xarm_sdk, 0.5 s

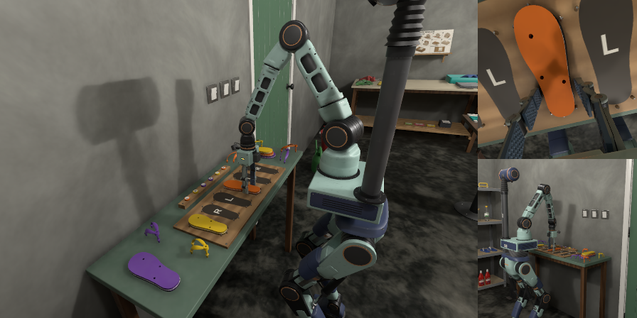R 384 32 26, 0 2 -100, -2 -100 -2, 62. Base. Camera -40 858 612, 44 -78 -44, -88 -47 -6
arm.set_servo_cartesian([383.7, 32.4, 25.6, -179.0, 0.3, -1.2])
arm.set_gripper_position(380)
base.move(0.0, 0.0, 0.0)

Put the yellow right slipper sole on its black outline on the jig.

arm.set_servo_cartesian([389.3, 18.9, 53.6, -178.9, 0.2, -7.6])
base.move(-0.1, 0.0, 0.0)
